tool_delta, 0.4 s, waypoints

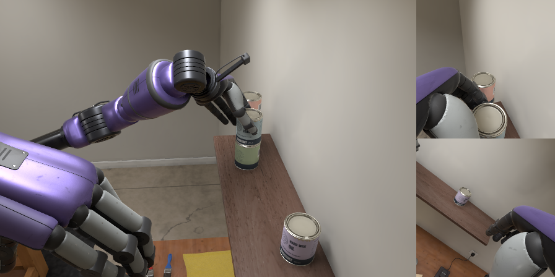R -205 402 308, 0 100 0, 100 0 7, 168, tips 26 -19 216, 37 182 218, 7 183 219, -22 184 213, -49 181 180. L 134 507 924, 57 82 4, 7 0 -100, 77, tips 26 -30 218, 37 -133 220, 6 -133 220, -22 -126 213, -48 -130 191. Camera 684, 0 53 85, 100 0 0

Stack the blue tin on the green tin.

R499499500500500500500t500500500m500500500r500500500 L499502501500499500503t500503500i500498500m500498500r500497500l500497500
